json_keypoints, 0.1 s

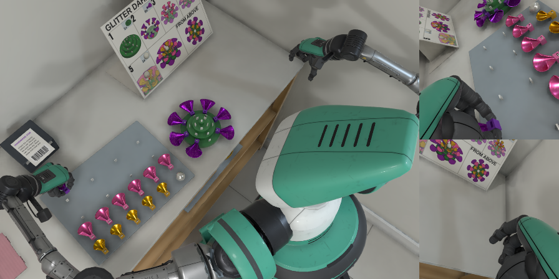R 388 -331 1032, -1 -1 -100, 100 -1 -1, 52, tips 15 1 125, 15 92 126, 6 43 74, -10 40 66, -22 39 59. L 501 459 893, 0 1 -100, -28 96 0, 2, tips 15 -34 125, 16 -58 126, 7 -44 66, -10 -40 58, -21 -40 53. Camera 27 384 1938, 31 -32 -89, -59 -80 8
{"right": {"points": [389.3, -330.4, 1152.3, 352.3, -331.0, 1032.6, 423.9, -331.5, 1031.9], "thumb": [14.6, 1.2, 124.8], "index": [15.0, 92.2, 125.9], "middle": [6.2, 43.5, 74.5], "ring": [-9.8, 40.2, 65.9], "little": [-21.5, 39.3, 59.5]}, "left": {"points": [500.6, 458.8, 1013.0, 497.9, 469.8, 893.1, 504.0, 449.1, 893.0], "thumb": [14.9, -34.2, 124.6], "index": [15.7, -58.0, 125.8], "middle": [6.6, -43.6, 66.4], "ring": [-10.0, -40.1, 58.4], "little": [-21.4, -40.3, 53.0]}}

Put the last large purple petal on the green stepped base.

{"right": {"points": [388.8, -330.5, 1152.4, 351.8, -331.1, 1032.7, 423.4, -331.6, 1032.0], "thumb": [15.3, 1.0, 124.1], "index": [14.9, 92.3, 125.9], "middle": [6.3, 43.5, 74.6], "ring": [-9.9, 40.3, 66.4], "little": [-21.2, 39.1, 59.9]}, "left": {"points": [492.2, 408.9, 1022.7, 486.9, 418.1, 902.7, 497.7, 401.3, 902.6], "thumb": [16.6, -46.4, 121.2], "index": [17.8, -45.9, 121.6], "middle": [6.6, -43.6, 64.4], "ring": [-9.6, -41.1, 57.3], "little": [-21.2, -40.8, 51.7]}}
